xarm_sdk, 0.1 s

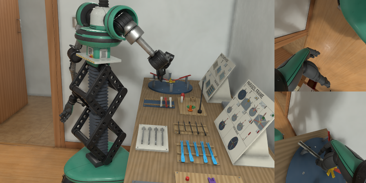R 462 -63 827, 6 -5 -100, 20 98 -3, 7, tips 15 31 124, 15 62 125, 7 44 69, -10 40 61, -22 40 56. L -163 356 489, -84 -16 -51, -37 -53 76, 96, tips 15 12 123, 21 -106 124, 4 -106 125, -13 -107 122, -28 -104 102. Base. Camera -861 -1580 1426, 56 76 -33, 81 -58 4
right.set_servo_cartesian([462.1, -63.4, 827.3, -178.1, 4.0, 168.3])
right.set_gripper_position(63)
right.move_thumb(14.8, 30.9, 124.2)
right.move_index(15.2, 62.4, 125.4)
right.move_middle(6.6, 43.7, 69.3)
right.move_ring(-9.6, 39.8, 61.1)
right.move_little(-21.8, 39.9, 55.8)
left.set_servo_cartesian([-163.2, 355.7, 488.6, 124.0, 23.1, -64.6])
left.set_gripper_position(850)
left.move_thumb(15.1, 12.0, 123.1)
left.move_index(21.1, -105.7, 124.2)
left.move_middle(4.0, -106.2, 125.3)
left.move_ring(-12.5, -106.9, 121.5)
left.move_little(-28.1, -104.4, 102.2)
base.move(0.0, 0.0, 0.0)

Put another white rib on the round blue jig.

right.set_servo_cartesian([461.3, -63.9, 839.0, -178.1, 4.0, 168.3])
right.set_gripper_position(64)
right.move_thumb(14.8, 31.0, 124.2)
right.move_index(14.6, 62.6, 125.4)
right.move_middle(6.6, 43.7, 71.3)
right.move_ring(-9.7, 40.3, 63.5)
right.move_little(-21.8, 39.9, 57.8)
left.set_servo_cartesian([-163.2, 355.6, 488.6, 124.0, 23.1, -64.6])
left.move_thumb(15.0, 11.9, 123.1)
base.move(0.1, 0.1, 0.0)
